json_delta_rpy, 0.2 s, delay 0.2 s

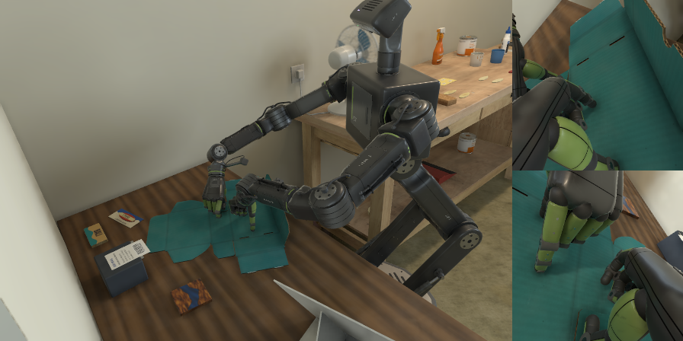R 584 -37 10, 2 12 -99, 23 97 12, 27, tips 16 18 106, 16 75 108, 6 44 74, -10 40 66, -21 39 60. L 492 28 17, 0 1 -100, -25 97 1, 50, tips 12 -4 126, 14 -95 126, 6 -44 73, -10 -40 65, -21 -40 59. Base. Camera 520 1039 778, -6 -87 -49, -99 12 -10

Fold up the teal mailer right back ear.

{"right": {"position": {"x": 1.1, "y": -29.6, "z": 32.7}, "grip": 0.44, "thumb": {"thumb_x": -1.7, "thumb_y": -12.1, "thumb_z": 13.6}, "index": {"index_x": -1.0, "index_y": 16.2, "index_z": 15.0}}, "left": {"position": {"x": 0.2, "y": 0.4, "z": -0.1}, "grip": 0.38, "thumb": {"thumb_x": 0.6, "thumb_y": -20.0, "thumb_z": -0.7}, "index": {"index_x": 0.8, "index_y": 16.7, "index_z": 1.2}, "ring": {"ring_x": 0.0, "ring_y": 0.0, "ring_z": -1.0}, "little": {"little_x": -0.3, "little_y": 0.0, "little_z": -1.7}}}
